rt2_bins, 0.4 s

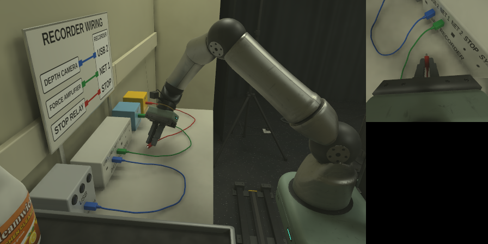R 556 -190 47, 29 61 -74, 90 -43 0, 11. Base. Camera 367 643 537, 9 -90 -44, -99 -10 2

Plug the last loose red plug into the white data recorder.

0 135 126 130 127 128 72 254 128 128 128
